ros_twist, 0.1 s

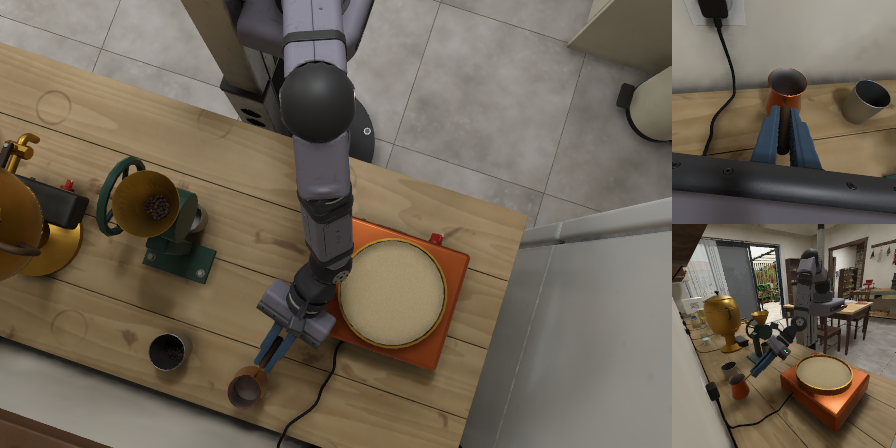R 172 -632 108, -22 -78 -59, -96 27 -1, 13. Camera 246 -431 1104, -3 9 -100, 95 32 0

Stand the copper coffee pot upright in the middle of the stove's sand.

twist: {linear: {x: 0.000, y: 0.002, z: 0.077}, angular: {x: 0.00, y: 0.00, z: 0.00}}
gripper: {position: 0.000}
